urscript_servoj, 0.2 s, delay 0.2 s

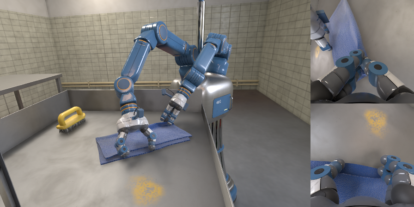R joints 69 44 -1 71 54 33 -18, 358 -737 951, 62 -18 -76, -16 -98 11, 71, tips 0 -48 116, 15 46 117, -15 46 118. L joints -62 90 4 51 29 18 -10, 267 -533 963, -2 -71 -70, -70 51 -50, 0, tips 0 4 116, 17 -5 118, -20 -10 120. Torso joints 253. Camera 812 -989 1275, -77 56 -32, 60 80 -4
servoj([1.2045, 0.7713, -0.0135, 1.2418, 0.9359, 0.5746, -0.3138]) # right
rq_move(98) # right
set_thumb([0.000, -0.048, 0.116]) # right
set_index([0.015, 0.046, 0.117]) # right
set_middle([-0.015, 0.046, 0.118]) # right
servoj([-1.0852, 1.5768, 0.0733, 0.8976, 0.4992, 0.3200, -0.1784]) # left
rq_move(255) # left
set_thumb([0.000, 0.004, 0.116]) # left
set_index([0.017, -0.005, 0.118]) # left
set_middle([-0.020, -0.010, 0.120]) # left
set_torso([0.253])

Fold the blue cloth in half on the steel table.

servoj([1.2031, 0.7786, -0.0127, 1.2421, 0.9354, 0.5627, -0.3223]) # right
rq_move(94) # right
set_thumb([0.000, -0.049, 0.117]) # right
set_middle([-0.016, 0.046, 0.118]) # right
servoj([-1.0874, 1.5767, 0.0706, 0.8952, 0.4985, 0.3240, -0.1746]) # left
set_thumb([0.000, -0.005, 0.110]) # left
set_index([0.015, 0.002, 0.114]) # left
set_middle([-0.015, 0.003, 0.115]) # left
